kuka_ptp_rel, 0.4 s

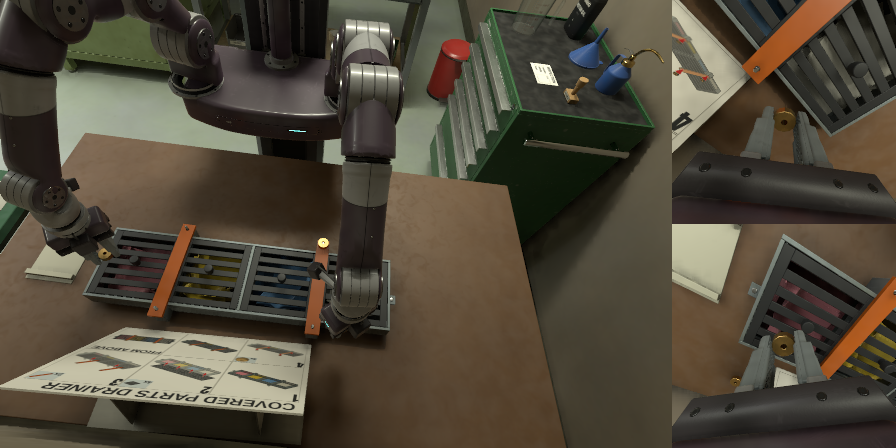R joints 15 33 30 82 -1 35 -52, 476 -301 123, 0 -1 -100, -61 79 0, 27. L joints 4 54 15 64 0 48 35, 574 222 114, 0 0 -100, -63 78 0, 27. Torso joints 812. Base. Camera 770 166 812, -53 3 -85, -8 99 8

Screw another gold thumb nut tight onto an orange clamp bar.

R: PTP_REL {A1 -5.31, A2 6.68, A3 -3.50, A4 -7.73, A5 0.12, A6 4.35, A7 0.40}
R: GRIP(16.8)
L: PTP_REL {A1 -0.25, A2 -1.60, A3 0.92, A4 1.84, A5 -0.11, A6 -1.21, A7 4.36}
L: GRIP(17.0)
